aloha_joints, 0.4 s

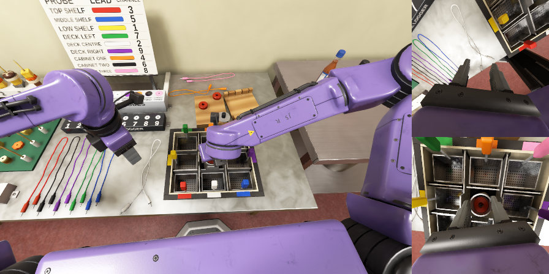R joints 120 30 61 135 58 74 73, 372 -53 108, 32 6 -95, 19 -98 0, 46. L joints 111 62 87 134 -33 -116 -121, 349 179 217, -1 0 -100, -78 -62 1, 46. Torso joints 698. Base. Head -6 57. Camera 120 -7 621, 54 -5 -84, -10 -100 0
[1.943, 1.083, 1.515, 2.337, -0.579, -2.017, -2.108, 0.49, 2.089, 0.521, 1.058, 2.349, 1.017, 1.292, 1.282, 0.49, 0.698, 0.000, 0.000, 0.000, -0.100, 1.000]

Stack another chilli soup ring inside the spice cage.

[1.943, 1.083, 1.515, 2.337, -0.579, -2.017, -2.107, 0.49, 2.103, 0.529, 1.070, 2.351, 1.039, 1.300, 1.266, 0.53, 0.698, 0.000, 0.000, 0.000, -0.101, 0.999]
